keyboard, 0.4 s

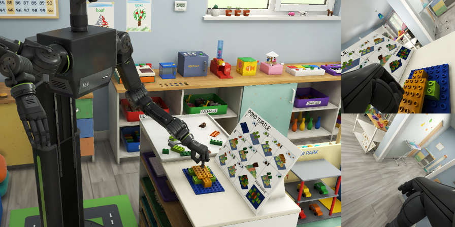R -339 488 923, -1 100 0, 63 1 -78, 81, tips 13 -10 103, 18 89 104, 3 90 105, -11 90 102, -24 88 86. L 180 847 1394, 27 95 -15, -83 31 46, 0, tips 18 -38 68, 14 -41 105, 5 -37 63, -9 -34 56, -19 -32 51. Base. Camera 910, 2 40 92, 100 -5 0

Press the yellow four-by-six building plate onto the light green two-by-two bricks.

L> f16 w1 l1 index 0 1 0
